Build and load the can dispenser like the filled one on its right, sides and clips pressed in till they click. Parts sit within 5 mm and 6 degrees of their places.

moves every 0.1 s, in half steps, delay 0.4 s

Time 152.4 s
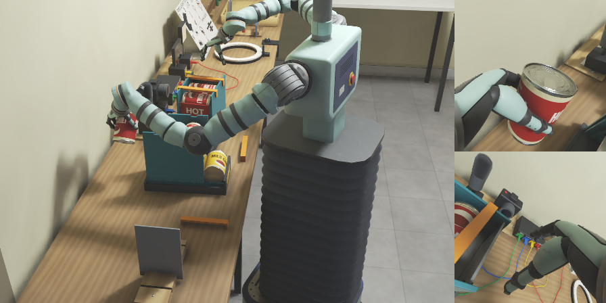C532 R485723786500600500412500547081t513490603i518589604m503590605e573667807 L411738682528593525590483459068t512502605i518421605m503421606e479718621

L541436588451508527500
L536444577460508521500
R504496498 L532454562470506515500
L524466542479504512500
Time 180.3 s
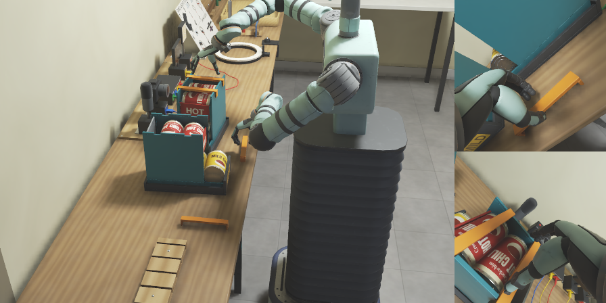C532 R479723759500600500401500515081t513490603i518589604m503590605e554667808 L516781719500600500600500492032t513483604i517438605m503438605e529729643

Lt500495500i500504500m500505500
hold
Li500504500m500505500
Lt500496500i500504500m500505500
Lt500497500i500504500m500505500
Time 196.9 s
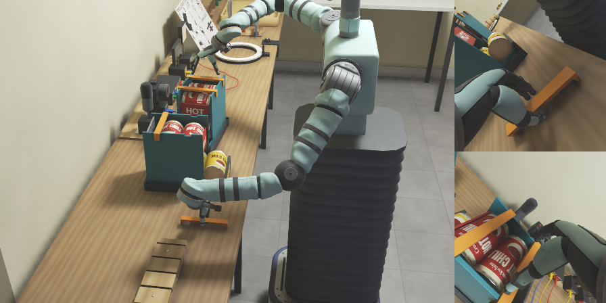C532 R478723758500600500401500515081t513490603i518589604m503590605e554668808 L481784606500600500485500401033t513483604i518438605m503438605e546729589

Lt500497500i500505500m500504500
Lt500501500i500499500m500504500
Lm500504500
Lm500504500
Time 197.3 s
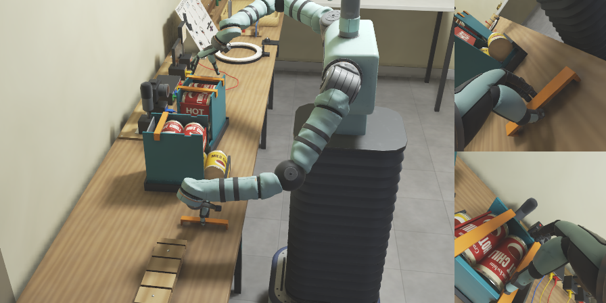C532 R478723758500600500401500515081t513490603i518589604m503590605e554668808 L481784606500600500485500401022t513478604i518446605m503443605e546729589

Lt500499500i499500500m500501500
Lt500494499i500503499
Lt501490498i500506499m500501499
Lt501488497i500507498m500502498
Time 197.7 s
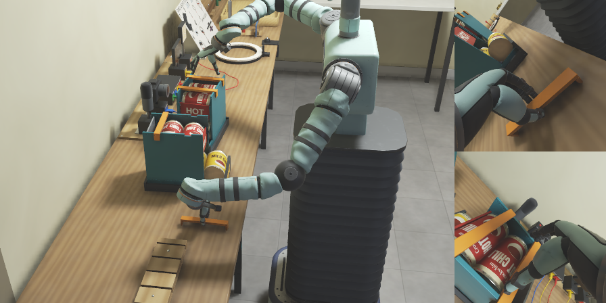C532 R478723758500600500401500515081t513490603i518589604m503590605e554668808 L481784606500600500485500401019t513479604i518447605m503447605e546729589

L502494501m500503498
L502484501i499507498m500504499
L503474500
L503472500
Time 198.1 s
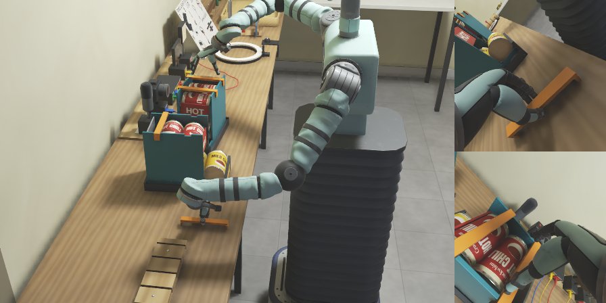C532 R478723758500600500401500515081t513490603i518589604m503590605e554668808 L481784606500600500485500401017t513477604i518448605m503448605e546729589

L502476501
L502486501
hold
hold
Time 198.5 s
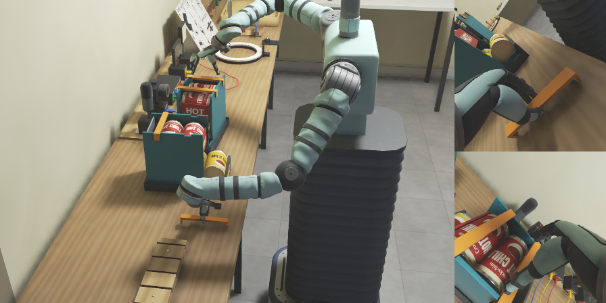C532 R478723758500600500401500515081t513490603i518589604m503590605e554668808 L481781606500600500485500401016t513476604i518448605m503448605e546728587

L503474502500494500500
L505450503500486500500
L510428507500476500500e523492475
L512414514502470501500
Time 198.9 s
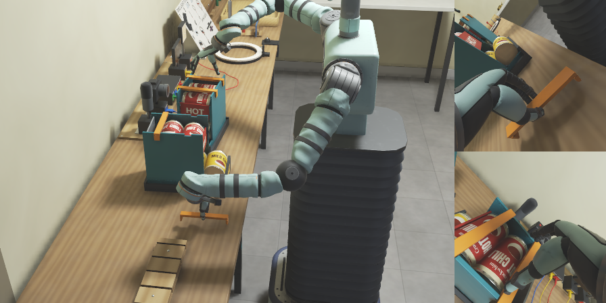C532 R478723758500600500401500515081t513490603i518589604m503590605e554668808 L481778606500600500485500401016t513476604i517448605m503448605e546728586

L518410523502466501500
L524412532503464500500
L530422541503462500500
L534432549503462500500
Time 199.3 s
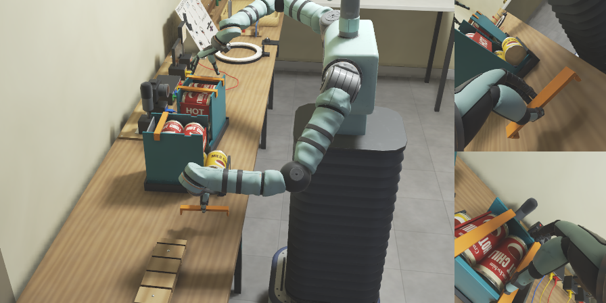C532 R478723758500600500401500515081t513490603i518589604m503590605e554667808 L481769607500600499496499400016t513476604i517448605m503448605e550726582

L538442554503462500500t499490498e526500487
L537450558503464500500
L532452562504464501500
L524452563503462500500
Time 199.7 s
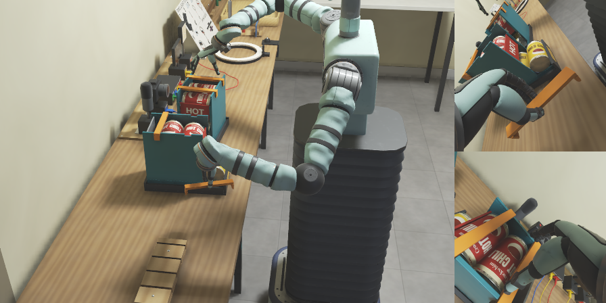C532 R478723758500600500401500515081t513490603i518589604m503590605e554667808 L486751614499600500523500403016t513476604i517448605m503448605e558723574

L510454566503462500500e469490505
L497456566502464501500e451490514
L485456566502464501500e435482522
L475456566503462500500e425478530
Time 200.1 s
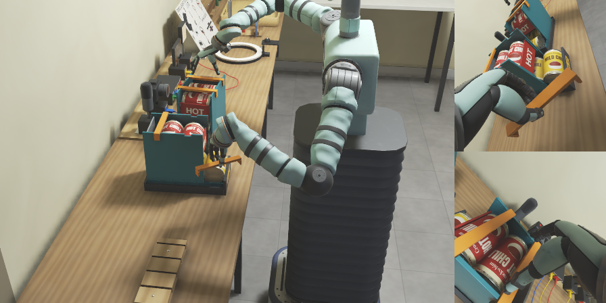C532 R478723758500600500401500515081t513490603i518589604m503590605e554668808 L493739627498600501549501413016t512477604i517449605m503448605e562721571

L466456564503462500500e418476540
L459458561502462501500e416474548
L453462560502462501500t502490497i500506498e418474560
L447464560503464502500
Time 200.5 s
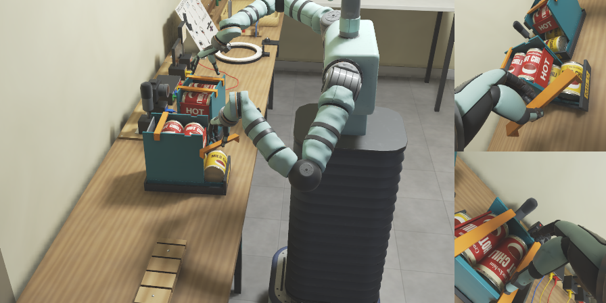C532 R478723758500600500401500515081t513490603i518589604m503590605e554668808 L493730641498600500572502431016t512477604i517449605m503448605e552718574

L441472566503464502500
L438482566502464501500
L449502554502470501500
L465520539502476501500
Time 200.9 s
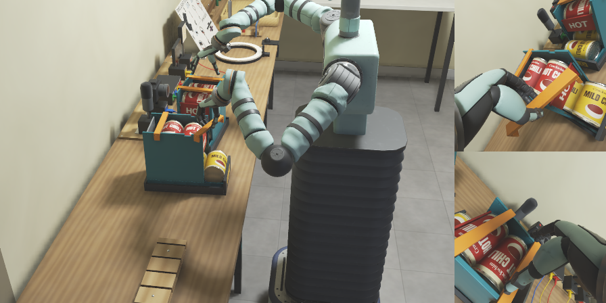C532 R478723758500600500401500515081t513490603i518589604m503590605e554667808 L483721655498600500589502454016t512477604i517449605m503448605e533712584

L483526520502484501500
L495524507502490501500
L501514498
L504504498
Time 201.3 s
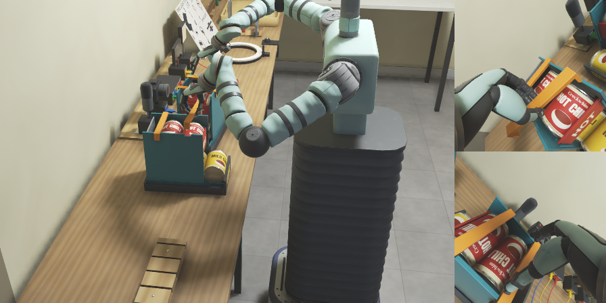C532 R478723758500600500401500515081t513490603i518589604m503590605e554667808 L470718668497600500598503479016t513477604i518449605m503448605e520707600

hold
hold
hold
hold
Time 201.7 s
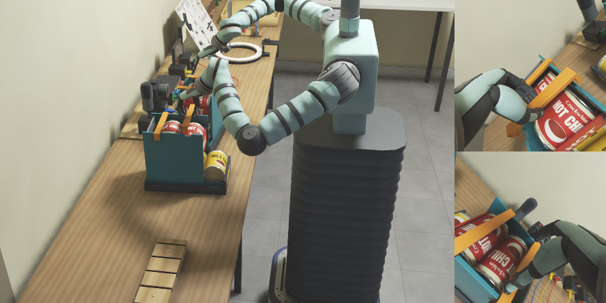C532 R479723758500600500401500515081t513490603i518589604m503590605e554667808 L467723671496600501599504488016t513477604i518449605m503448605e519709605

hold
L502498497
hold
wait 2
L503496500500498500500
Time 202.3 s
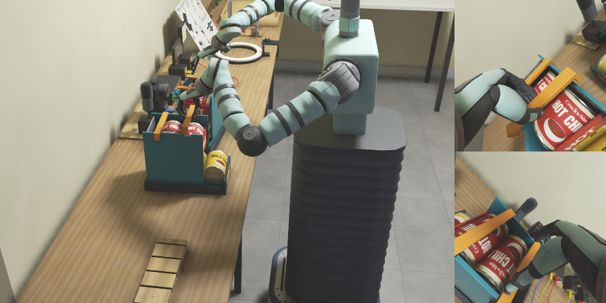C532 R478723758500600500401500515081t513490603i518589604m503590605e554667808 L467724671496600501599504487016t513477604i518449605m503448605e519710605

L506496499498496499500
L506504499
L503514500m501504498
L501518498
L503516500
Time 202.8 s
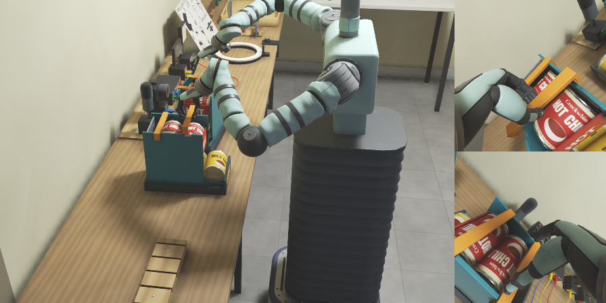C532 R478723758500600500401500515081t513490603i518589604m503590605e554667808 L467724671496600501599504488016t513477604i518449605m503448605e519710604

L503514500
L503512500
L504508498
L507502497
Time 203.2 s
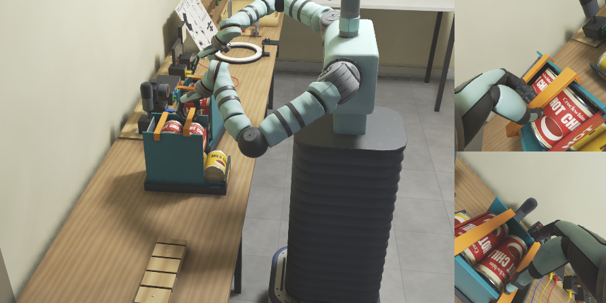C532 R478723758500600500401500515081t513490603i518589604m503590605e554667808 L467727671497600500599503489016t513477604i518449605m504448605e520711605

L508498499
L508500499
L508498499
L507498497
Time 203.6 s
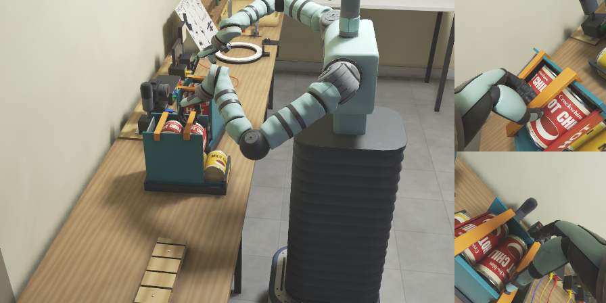C532 R478723758500600500401500515081t513490603i518589604m503590605e554667808 L468730671497600500599503489016t513477604i518449605m504448605e521713604

L504500498
L503498500
L501498498
Lt500494499i500506499
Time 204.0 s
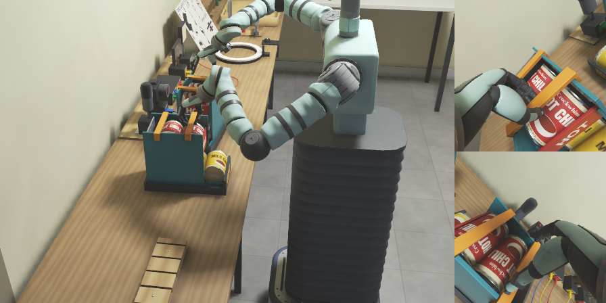C532 R478723758500600500401500515081t513490603i518589604m503590605e554667808 L469730671497600500599503489016t513476604i518448605m504448605e521713604

L500498500t500498500i500502500m500501500
Lt500501500i500499500m500499500
Li500498500m500498500
Lt500501500i500497500m500498500
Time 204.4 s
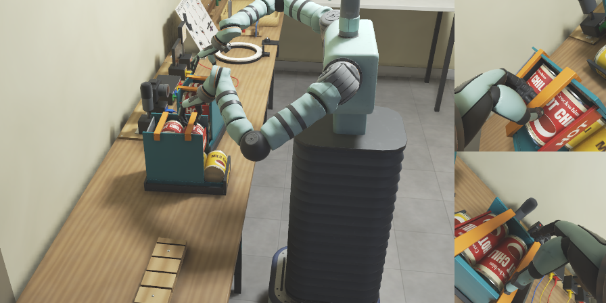C532 R479723758500600500401500515081t513490603i518589604m503590605e554667808 L469731671497600500599503489016t513476604i518448605m504448605e521713604

Lt500502500i500497500m500497500
hold
Li500497500m500497500
Lm500497500
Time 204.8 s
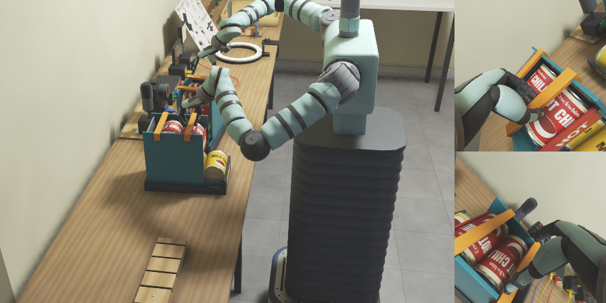C532 R478723758500600500401500515081t513490603i518589604m503590605e554667808 L468731671497600500599503489019t513478604i518447605m504446605e521713604

Li500498500
hold
L503490500m499500500
L504482498
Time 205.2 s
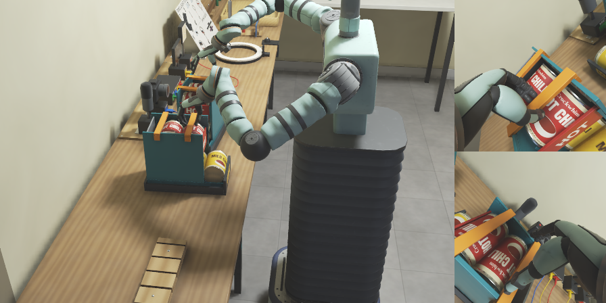C532 R478723758500600500401500515081t513490603i518589604m503590605e554667808 L468731671497600500599503489023t513479604i518444605m504444605e521713604

L508478499
L516480499500498497500
L523490499501498496500
L526496499501500496500
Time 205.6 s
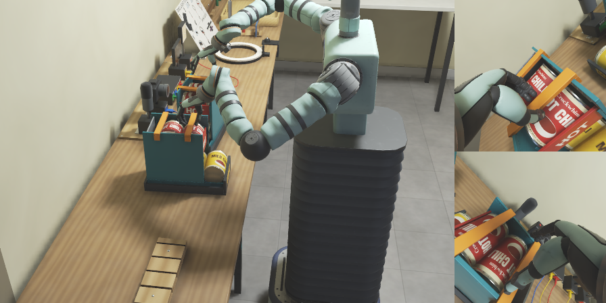C532 R478723758500600500401500515081t513490603i518589604m503590605e554667808 L468730671497600500599503489025t513480604i518442605m504441605e521713604

L518498498
hold
L503498500
hold
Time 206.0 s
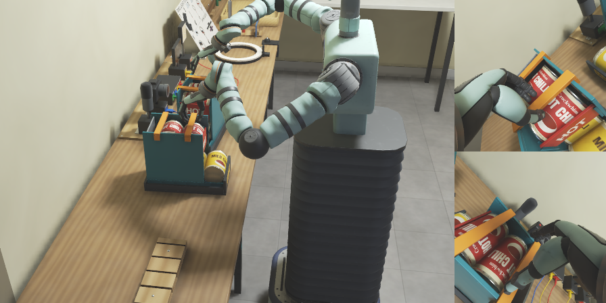C532 R478723758500600500401500515081t513490603i518589604m503590605e554667808 L471727671498600500599502490025t513480604i518442605m503442605e520711604

hold
L503502500
L504506501e503512507
L504508501
L503508500
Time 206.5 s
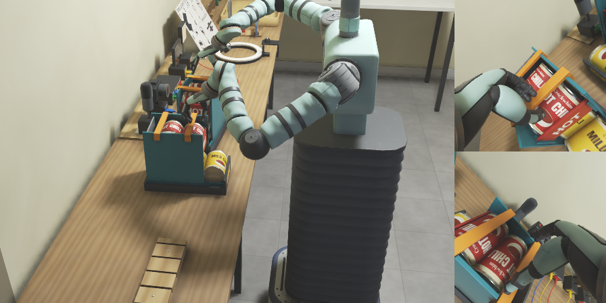C532 R478723758500600500401500515081t513490603i518589604m503590605e554667808 L473728671500600500599500490025t513480604i518442605m503442605e521712603

L503510500
L503514500i500499500m500499500
L503518500
L503522500
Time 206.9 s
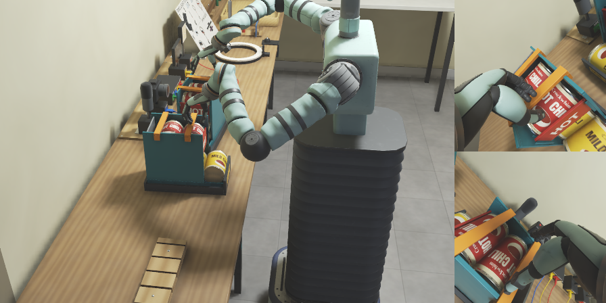C532 R479723758500600500401500515081t513490603i518589604m503590605e554668808 L473729671499600500599501490025t513480604i518442605m503442605e521713604

L503524500498500496500m501499501
L501528498i500498501m501498501
L501532498
L498498499500500500500i500497502m501497502
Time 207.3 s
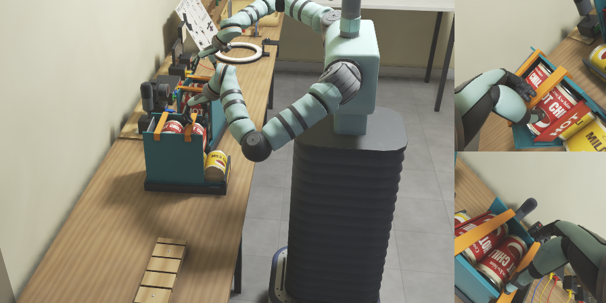C532 R479723758500600500401500515081t513490603i518589604m503590605e554668808 L474729672498600501599502490025t513480604i518442605m503442604e522714604

L501498498499500494500
L501502498499500494500m500499501
L504502498i500500501
Li500499500
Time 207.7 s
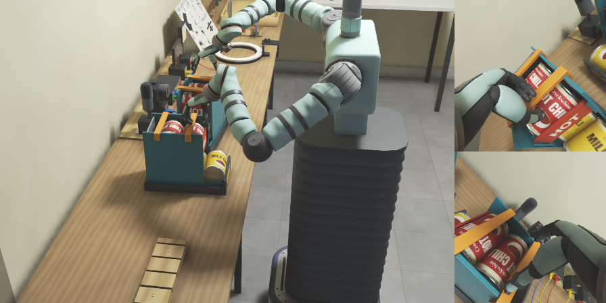C532 R479723758500600500401500515081t513490603i518589604m503590605e554668807 L473730672497600501599503490025t513480604i518442604m504442604e522714604

hold
L504500498m499500500
R501488498 L504484498498500496500i500501500
R504476498 L504464498t500503500i500499500m499498500
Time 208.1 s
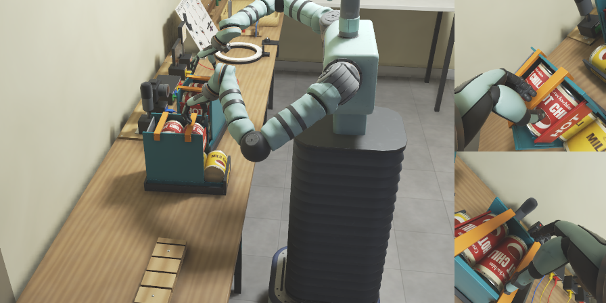C532 R478723758500600500401500515081t513490603i518589604m503590605e554668808 L473729672498600501599502490026t513480604i518441606m504441606e522714604

R508466499 L503440500t500508500i500493500m500493500
R514460498 L505426496t500514500i500487500m500487500
R521460495 L518430481t500517500i500483500m500484500
R526462494 L534442466t500519500i500482499m500482499
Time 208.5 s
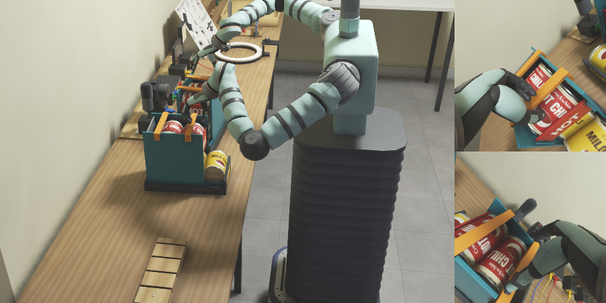C532 R478722758500600500401500515081t513490603i518589604m503590605e554667808 L473727671500600500600500490027t513480604i518441606m503440606e521713604

R531466495 L545456454t500519499i500485499m500482499
R532468493 L548466446i500489499m500487500
R532474493 L547472448i500493499e523474447
R529476494 L544478455i500496499
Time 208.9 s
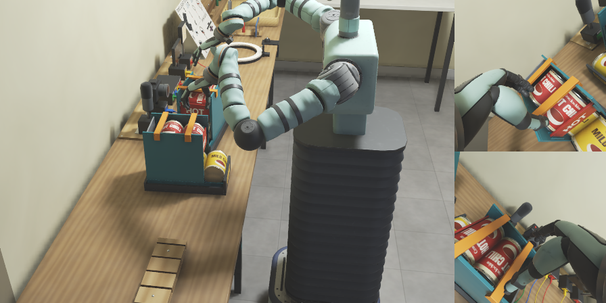C532 R482714758500600500401500515081t513490603i518589604m503590605e556663808 L476713669500600500600500490055t512494605i518426606m503426606e517703603

R522480496 L534484466
R516486499 L525488476
R510492500 L514492488
hold
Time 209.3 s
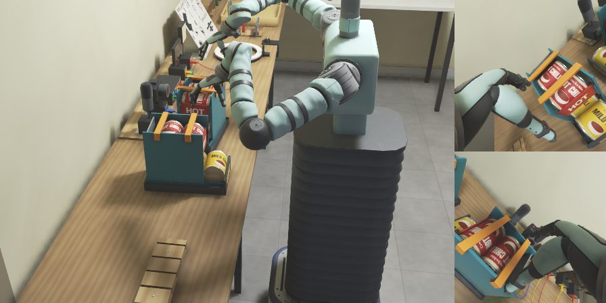C532 R488708757500600500401500515081t513490603i518589604m503590605e560659810 L486706658499600500600501490081t512510603i518412605m503411606e520695591

L503496500
hold
hold
hold
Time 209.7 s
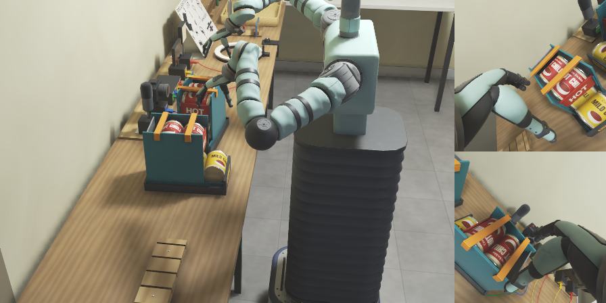C532 R491706756500600500401500515081t513490603i518589604m503590605e562657811 L490704654500600500600500490081t512510603i518411604m503411606e524691584

R503496500
R504494498
hold
R503496500
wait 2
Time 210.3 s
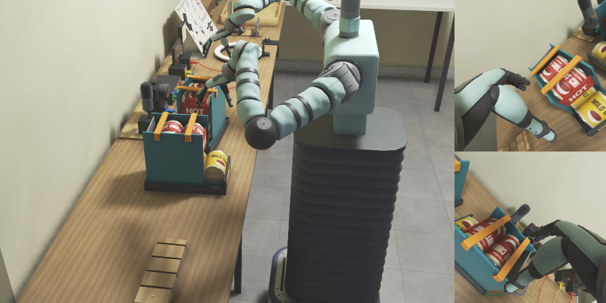C532 R491706756500600500401500515081t513490603i518589604m503590605e562657811 L490704654500600500600500490081t512510603i518411604m503411606e524691584

hold
hold
hold
hold
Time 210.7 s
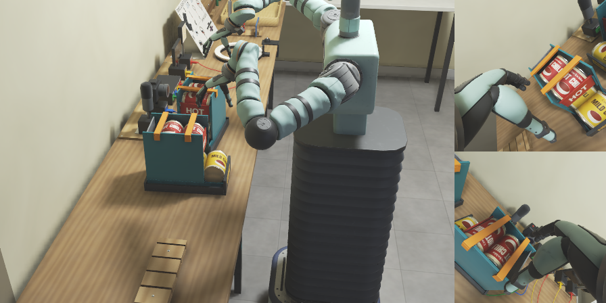C532 R491705756500600500401500515081t513490603i518589604m503590605e562657811 L490704654500600500600500490081t512510603i518411604m503411606e524691584

hold
hold
hold
hold
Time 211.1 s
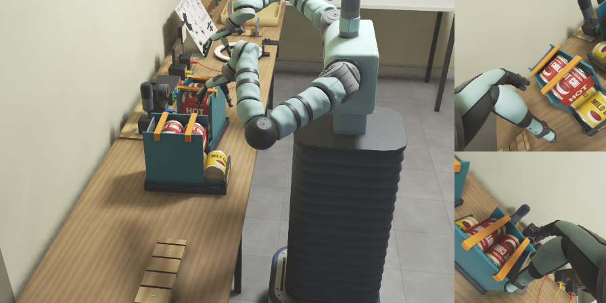C532 R491705756500600500401500515081t513490603i518589604m503590605e562657811 L490704654500600500600500490081t512510603i518411604m503411606e524691584

done
